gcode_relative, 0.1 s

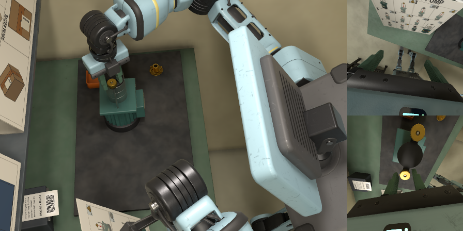R 516 -415 266, 0 0 -100, -94 -34 0, 36. L 442 121 460, 0 0 -100, 0 -100 0, 110. Base. Camera 488 421 1337, -9 -54 -84, -98 22 -4

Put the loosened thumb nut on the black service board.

T1 G91 G1 X-0.1 Y-0.5 Z-0.6 A0.0 B0.1 C-12.7 S35.5
